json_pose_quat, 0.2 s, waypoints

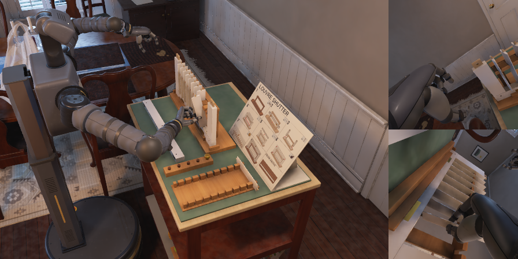R 599 -150 146, 99 -1 -13, 1 100 4, 0, tips 15 38 124, 16 55 125, 7 45 63, -10 43 56, -22 41 51. L 518 284 326, 35 2 -94, -94 -5 -35, 43, tips 15 -7 124, 15 -86 125, 6 -43 74, -10 -40 66, -22 -39 59. Base. Camera 47 -1435 1191, 30 72 -63, 92 -39 -1
{"right": {"position": [0.599, -0.150, 0.146], "rotation": [0.659, 0.017, 0.752, 0.011], "gripper": 0.000, "thumb": [0.015, 0.038, 0.124], "index": [0.016, 0.055, 0.125], "middle": [0.007, 0.045, 0.063], "ring": [-0.010, 0.043, 0.056], "little": [-0.022, 0.041, 0.051]}, "left": {"position": [0.518, 0.284, 0.326], "rotation": [0.128, -0.715, 0.676, -0.122], "gripper": 0.043, "thumb": [0.015, -0.007, 0.124], "index": [0.015, -0.086, 0.125], "middle": [0.006, -0.043, 0.074], "ring": [-0.010, -0.040, 0.066], "little": [-0.022, -0.039, 0.059]}, "base": [0.000, 0.000, 0.000]}

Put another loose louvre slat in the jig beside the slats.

{"right": {"position": [0.606, -0.150, 0.146], "rotation": [0.617, 0.043, 0.786, -0.007], "thumb": [0.017, 0.051, 0.119], "index": [0.018, 0.041, 0.120], "middle": [0.007, 0.045, 0.062], "ring": [-0.010, 0.042, 0.056], "little": [-0.021, 0.041, 0.052]}, "left": {"position": [0.518, 0.285, 0.326], "rotation": [0.127, -0.715, 0.676, -0.121]}}
